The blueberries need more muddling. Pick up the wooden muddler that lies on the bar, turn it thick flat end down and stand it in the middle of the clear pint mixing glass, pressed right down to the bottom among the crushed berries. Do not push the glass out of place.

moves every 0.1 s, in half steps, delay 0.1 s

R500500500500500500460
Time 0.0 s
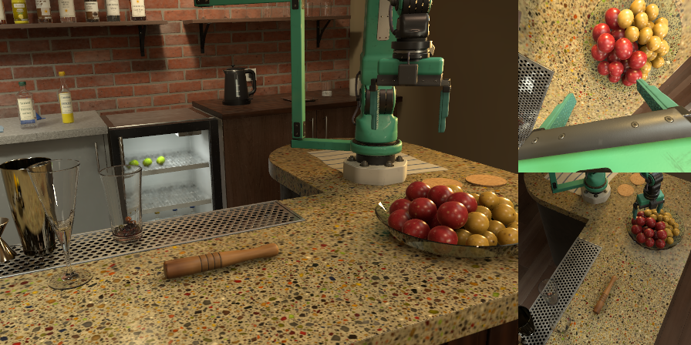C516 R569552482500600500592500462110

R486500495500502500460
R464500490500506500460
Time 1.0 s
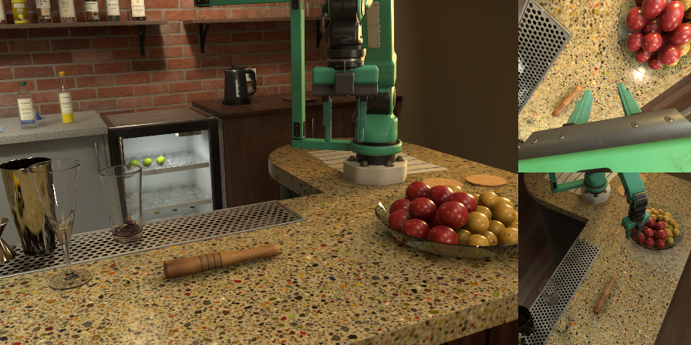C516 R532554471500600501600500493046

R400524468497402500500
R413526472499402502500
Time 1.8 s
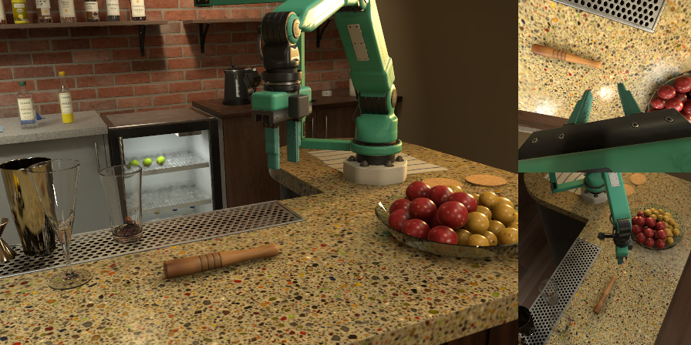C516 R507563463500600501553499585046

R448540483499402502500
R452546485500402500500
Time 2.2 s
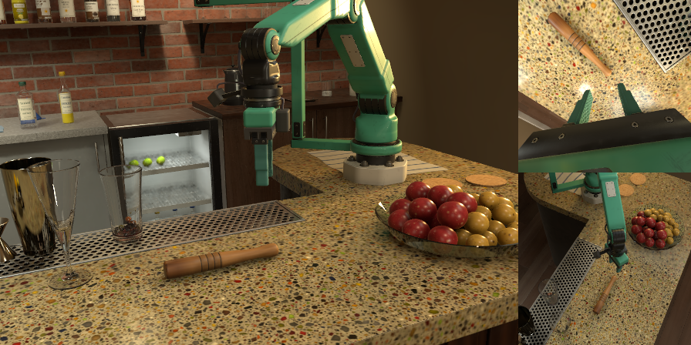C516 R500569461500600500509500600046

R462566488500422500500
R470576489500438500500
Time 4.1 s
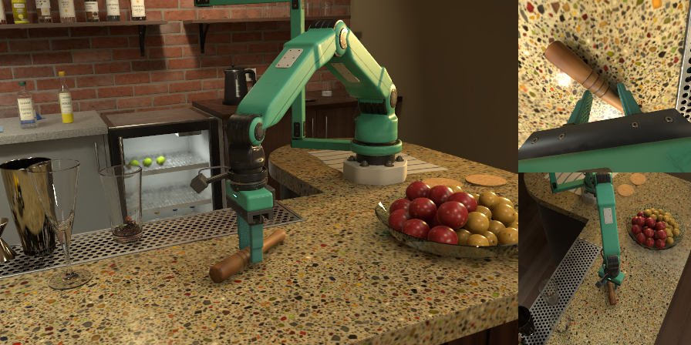C516 R493603459500600500462500593046

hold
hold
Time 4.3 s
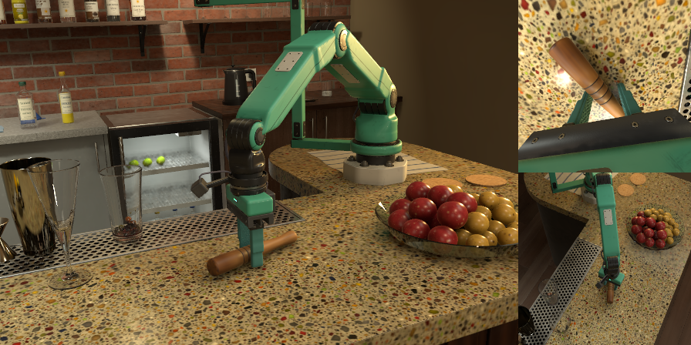C516 R493604458500600500462500593046

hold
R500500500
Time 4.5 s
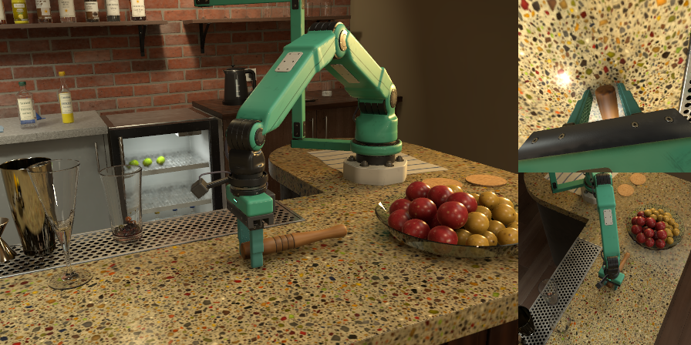C516 R493604458500600500462500593046

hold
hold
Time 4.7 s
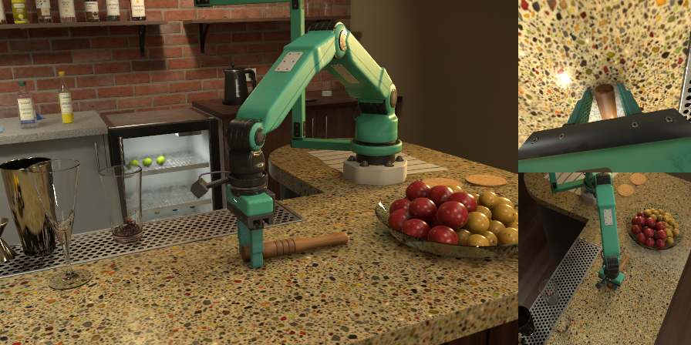C516 R493604458500600500463500593046

hold
R510484504
R525470508500502500500
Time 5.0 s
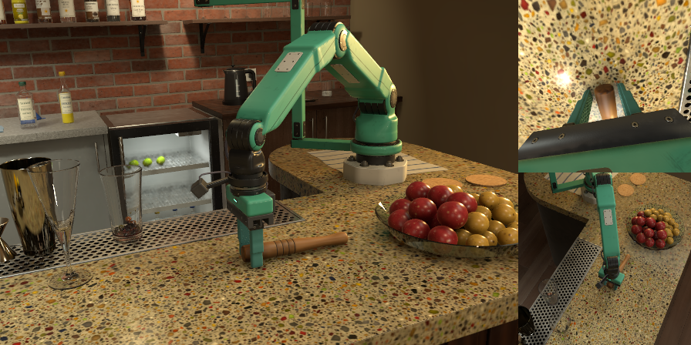C516 R493604458500600500463500593046

R551460518
R577464528500504500500
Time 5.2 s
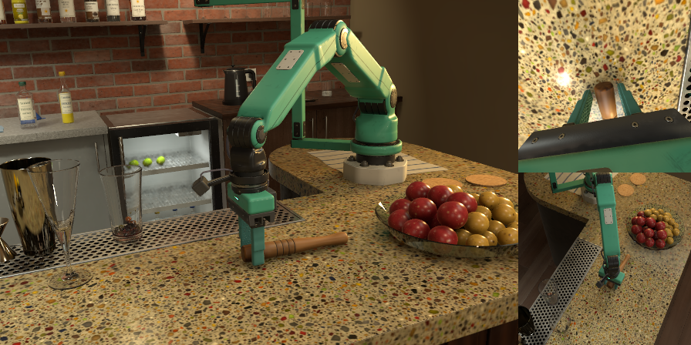C516 R495602459500600500463500593046

R599474536500506500500
R612486540
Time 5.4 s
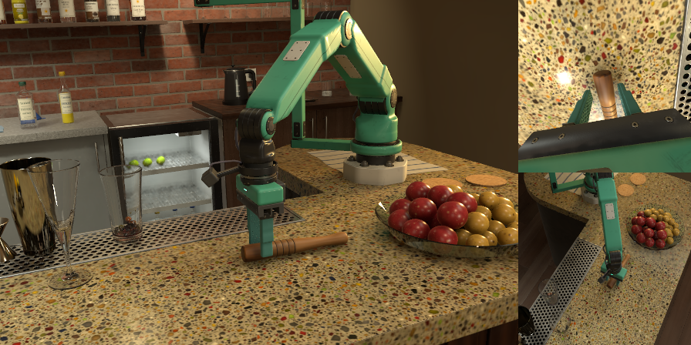C516 R501599461500600500464500593046

R616500541501504498500
R612512540501504498500
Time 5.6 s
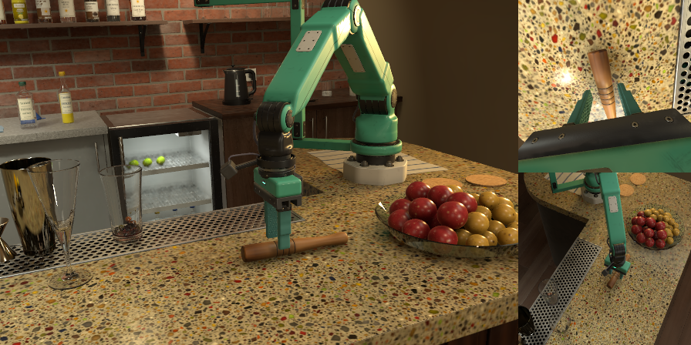C516 R510598464500600499465500594046

R593526534
R571534528
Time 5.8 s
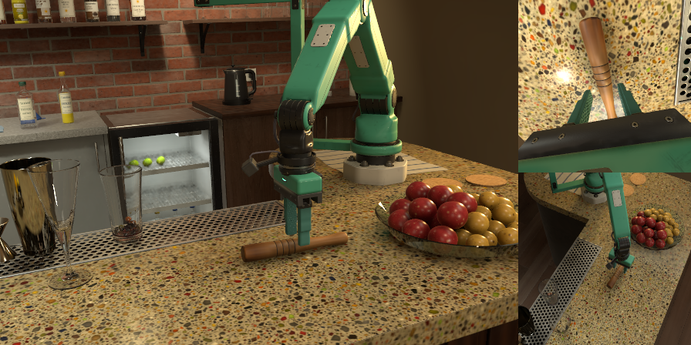C516 R517598467500600500466500594046

R544534517
R523526510
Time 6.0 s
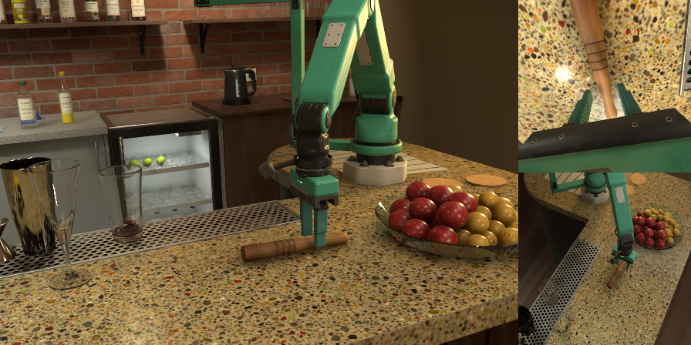C516 R525602469500600500467500594046

R510516504
hold
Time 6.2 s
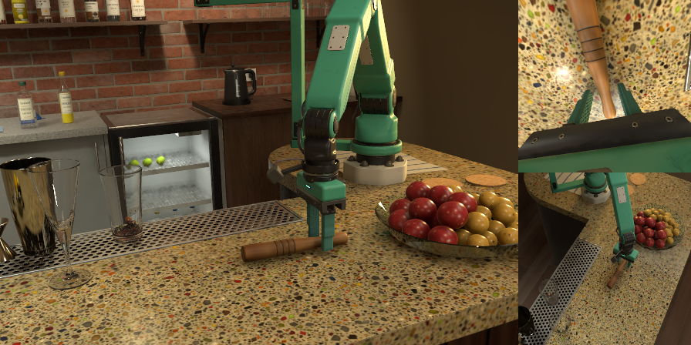C516 R527604470500600500467500594046

hold
hold
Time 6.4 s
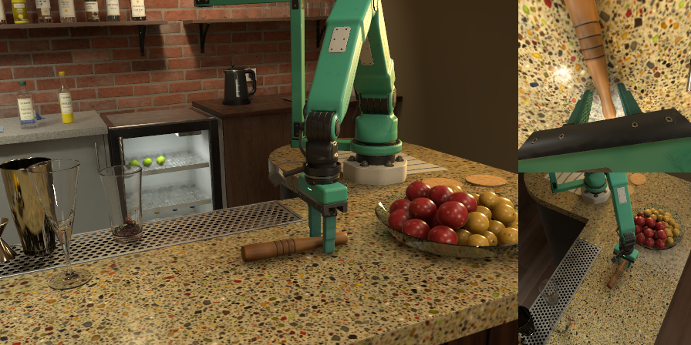C516 R527604470500600500467500594046

hold
R498500499500500500460
R498500499500500500460
R500500500500500500460
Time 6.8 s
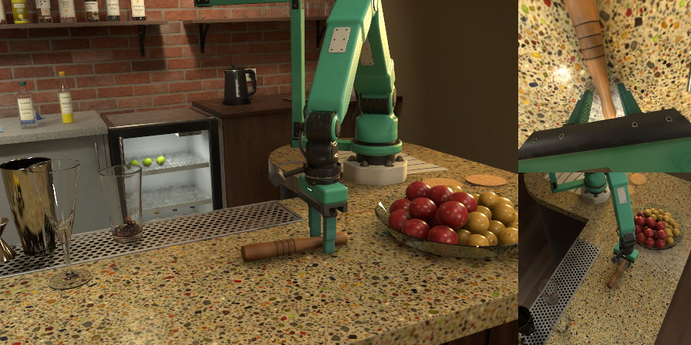C516 R527604470500600500467500594046

R500500500
R500500500500500500477
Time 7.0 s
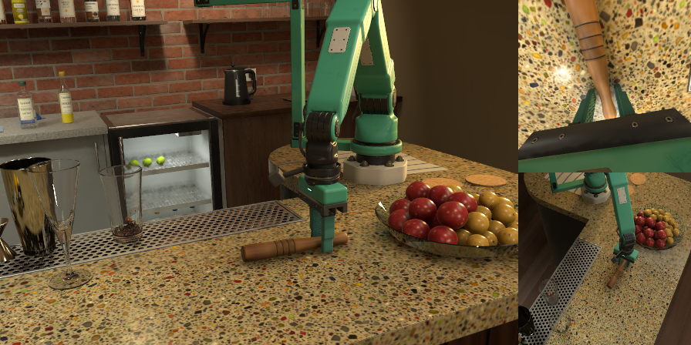C516 R527604470500600500467500594020

hold
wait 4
R500480500
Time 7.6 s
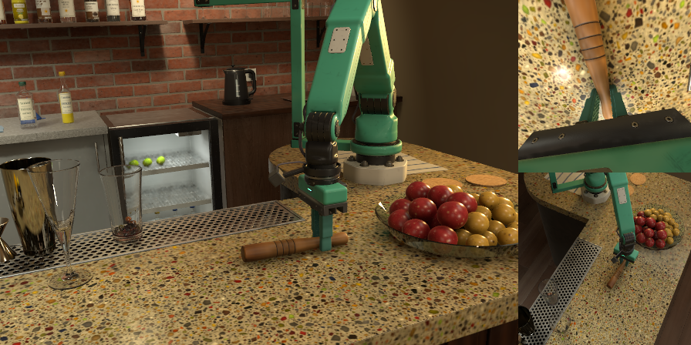C516 R527604470500600500467500594020

R499456502500502500500
R494424500499504502500
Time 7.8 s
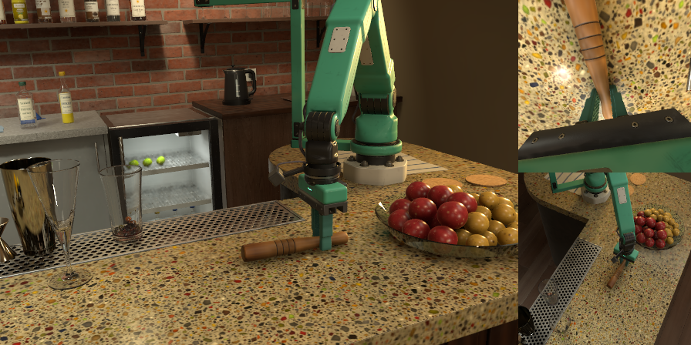C516 R527602470500600500467500594020

R487398502496510502500
R475374504492520503500
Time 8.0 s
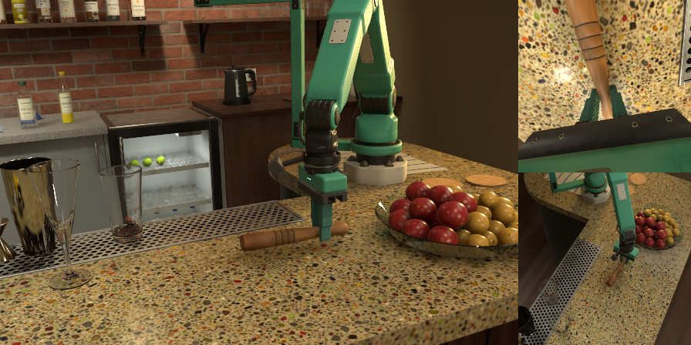C516 R527597470500600500468500595020

R462358507486532507500
R444354509478546507500
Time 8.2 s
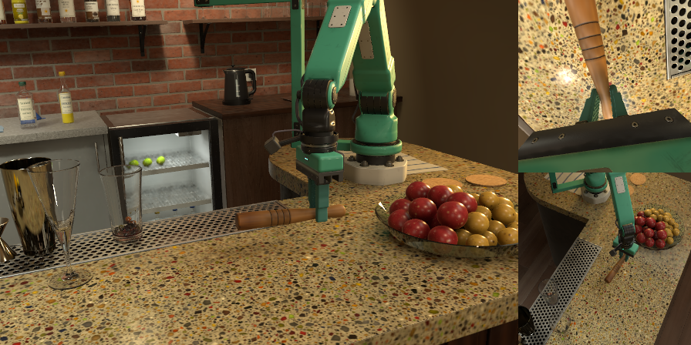C516 R524584471498600496476503597020

R431358511471558509500
R422370513465568509500
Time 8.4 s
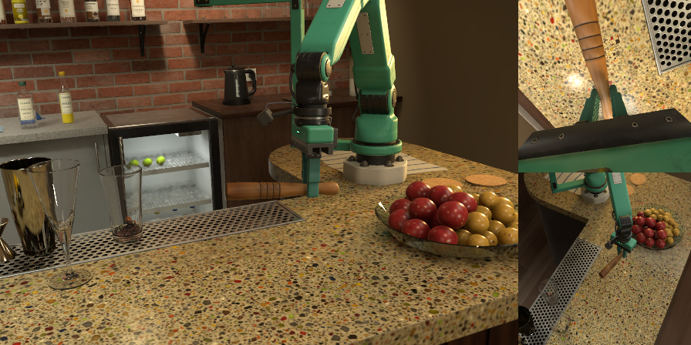C516 R519573471495599490490510599020

R417384515462572509500
R415400515459574507500
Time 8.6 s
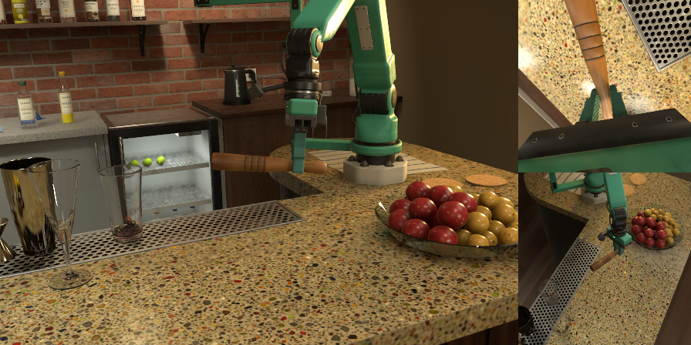C516 R513563473489598481509520598020

R413412514458572506500
R412422516455572506500
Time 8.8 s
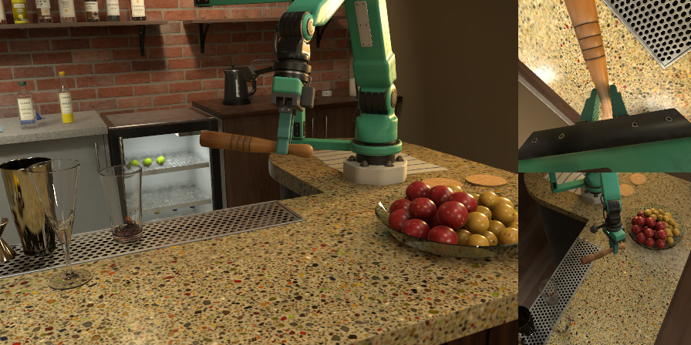C516 R506556474483595473528531591020

R412430516454572504500
R412436518451570502500
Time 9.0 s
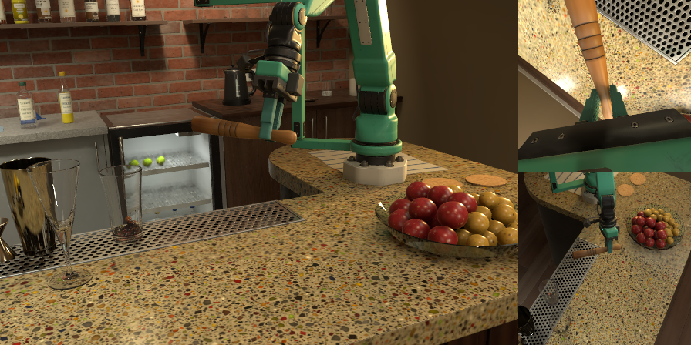C516 R499550475476591466544542579020

R411440520449570500500
R409444521448568499500
